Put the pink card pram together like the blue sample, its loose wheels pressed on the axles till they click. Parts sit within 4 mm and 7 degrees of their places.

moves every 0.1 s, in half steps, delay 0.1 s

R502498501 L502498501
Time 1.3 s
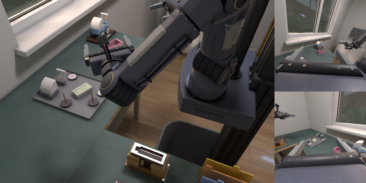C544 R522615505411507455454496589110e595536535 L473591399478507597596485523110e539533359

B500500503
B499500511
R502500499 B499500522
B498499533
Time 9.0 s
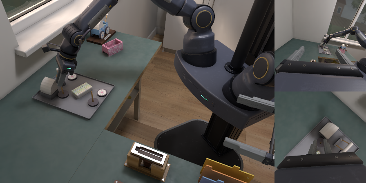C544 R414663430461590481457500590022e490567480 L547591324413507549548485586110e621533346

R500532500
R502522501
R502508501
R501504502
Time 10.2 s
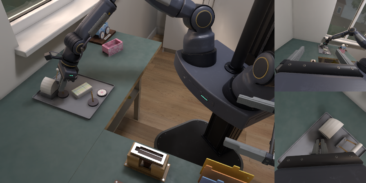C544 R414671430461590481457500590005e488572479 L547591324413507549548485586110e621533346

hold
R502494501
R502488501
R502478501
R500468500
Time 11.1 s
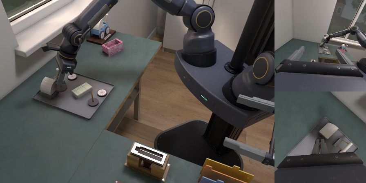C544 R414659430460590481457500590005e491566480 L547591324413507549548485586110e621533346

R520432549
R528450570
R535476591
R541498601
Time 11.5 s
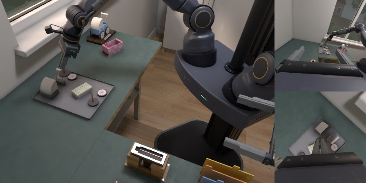C544 R419647441460590481457500590005e498556489 L547591324413507550548485586110e621533346

R540520602
R540536602
R537548598
R538554596500502500500
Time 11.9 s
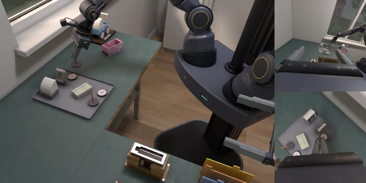C544 R427652462460590481457500590005e505552502 L547591324413507550548485586110e621533346

R536558589
R534558580
R527554561
R517544542
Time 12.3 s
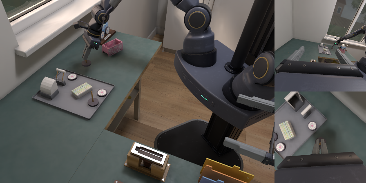C544 R435664480460590481457500590005e508555512 L547591324413507550548485586110e621533346

R510528524
R506514510
R502506501
hold
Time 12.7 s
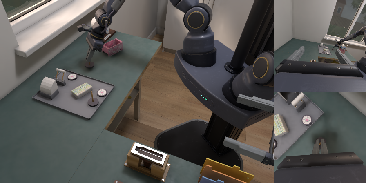C544 R436670484460590482457500590005e507558516 L547591324413507549548485586110e621533346

hold
R501498502
hold
hold
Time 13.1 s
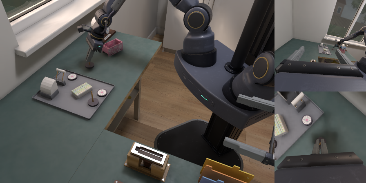C544 R436670484460590482457500590005e507559516 L547591324413507549548485586110e621533346

hold
R502500501
R502504501
R502506499
R502508501
R504506501
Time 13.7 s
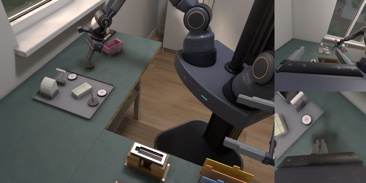C544 R436671484460590482457500590005e507559516 L547591324413507549548485586110e621533346

R502504501500500500517
hold
hold
hold
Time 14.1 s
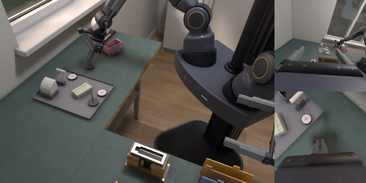C544 R436672484460590482457500590005e506560516 L547591324413507549548485586110e621533346

hold
hold
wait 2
R502492501
R502484501
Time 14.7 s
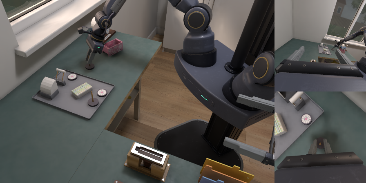C544 R436672484460590482457500590022e506560516 L547591324413507549548485586110e621533346

R502472501e514484502
R501460502e518478501
R502450501e524474503
R503444497e526472503
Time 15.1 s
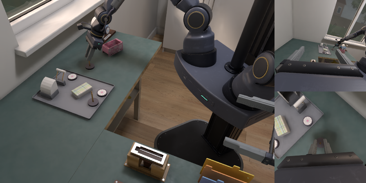C544 R436666484460590482457500590022e509557516 L547591324413507549548485586110e621533346

R506448485e522472494
R507450469e517470482
R512460441501498498500e508472465
R519466416
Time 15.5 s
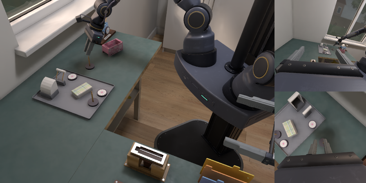C544 R437655479461590482457500590022e513551514 L547591324413507549548485586110e621533346

R523476401501500496500
R526482393501500496500
R527488387501498496500
R527494387
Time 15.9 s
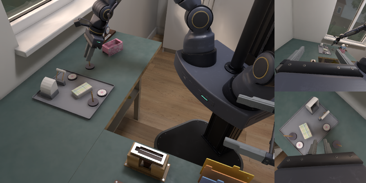C544 R442651458463591482456500590022e512545502 L547591324413507549548485586110e621533346

R525502387501498498500
R527508389501498496500
R523512394
R523516401502498499500e483512419
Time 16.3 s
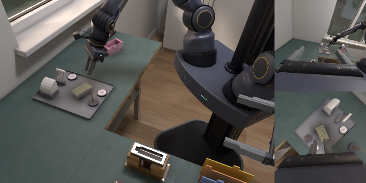C544 R446652434465592482455500589022e508545488 L547591324413507549548485586110e621533346

R519522418502498499500e485514427
R514522442501500498500
R509518469
R505512489
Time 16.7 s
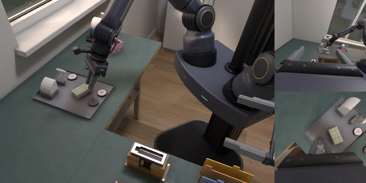C544 R449656418467593483455500589022e505547474 L547591324413507549548485586110e621533346

hold
hold
R502500501
hold
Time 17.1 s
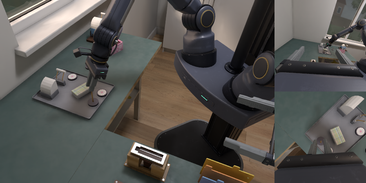C544 R450657418467593483455500589022e504548472 L547591324413507549548485586110e621533346

hold
R499498502
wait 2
R501506502
R501516502
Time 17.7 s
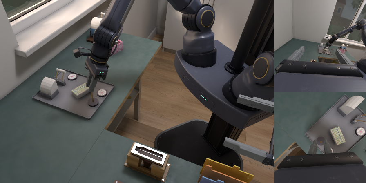C544 R449658417467593483455500589022e504548472 L547591324413507549548485586110e621533346

R501530504
R499540502
R499544502
R501542502
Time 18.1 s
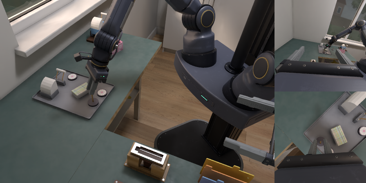C544 R449665418467593483455500589022e501552468 L547591324413507549548485586110e621533346

R501532502
R502522501
R502510501
hold
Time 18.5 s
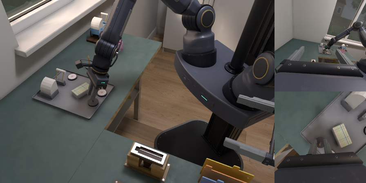C544 R449671418467593483455500589022e499555465 L547591324413507549548485586110e621533346

hold
R499498502500500500478
hold
hold
hold
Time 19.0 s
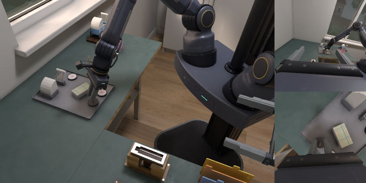C544 R449671418467593483455500589021e499555465 L547591324413507549548485586110e621533346

hold
hold
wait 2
R501490502
R501480502
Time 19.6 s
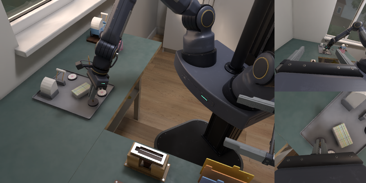C544 R449671418467593483455500589005e499555465 L547591324413507549548485586110e621533346

R501468502
R502460507
R500456529
R501456556
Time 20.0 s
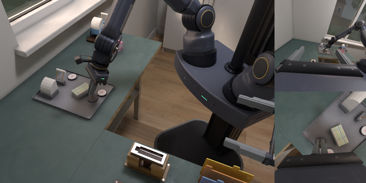C544 R449664419467593483455500589005e501552468 L547591324413507549548485586110e621533346

R501462585500498500500
R500468606
R499480614
R501490616501498498500
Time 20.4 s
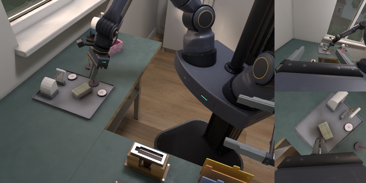C544 R449657437466593483454500589005e506546483 L547591324413507550548485586110e621533346

R501500616
R499508616
R499516616
R501522616500498500500
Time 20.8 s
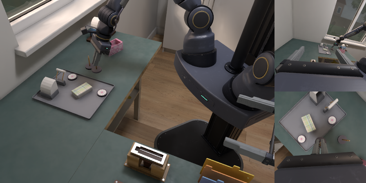C544 R450658461467593483453500588005e512545501 L547591324413507550548485586110e621533346

R501526616
R500530612
R499534601
R499538585
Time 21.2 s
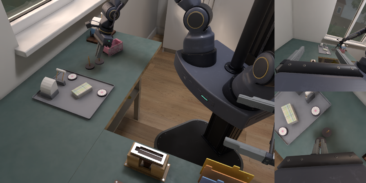C544 R450664485468593482452500588005e516550516 L547591324413507550548485586110e621533346

R501532550499498502500
R503522519
R503512505
R502506501
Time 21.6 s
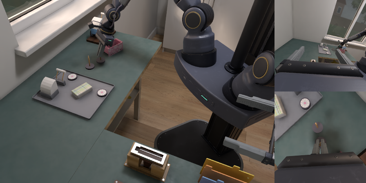C544 R450670494467593482452500588005e517556524 L547591324413507549548485586110e621533346

hold
hold
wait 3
R502502501
R502504501
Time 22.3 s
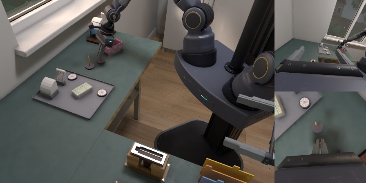C544 R450670494467593482452500588005e516556524 L547591324413507549548485586110e621533346

R500506500
R500506500
R500506500
R502504501500500500517
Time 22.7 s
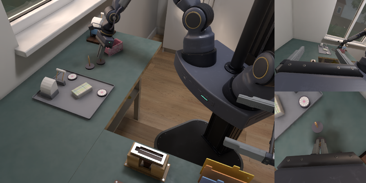C544 R450672494467593482452500588005e515557524 L547591324413507549548485586110e621533346

hold
hold
hold
hold
